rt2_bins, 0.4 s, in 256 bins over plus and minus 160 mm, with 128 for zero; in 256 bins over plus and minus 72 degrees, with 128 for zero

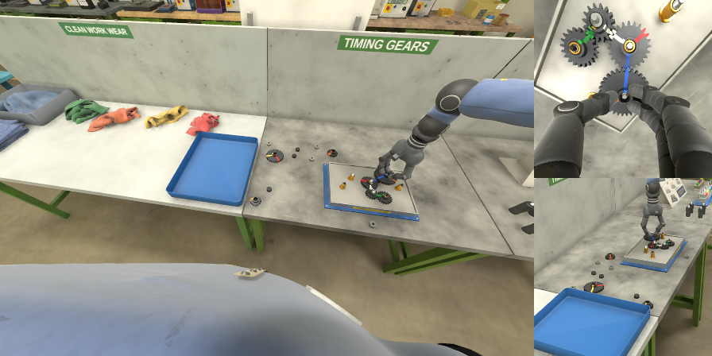R 764 -313 77, 2 -1 -100, 73 68 1, 15, tips 0 -19 176, 15 18 177, -15 19 178. Base. Camera 126 19 707, 54 21 -81, 35 -93 -1

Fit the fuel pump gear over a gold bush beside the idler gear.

0 128 128 119 128 128 128 255 128 128 128 128 128 128 128 128 128 128 128 128
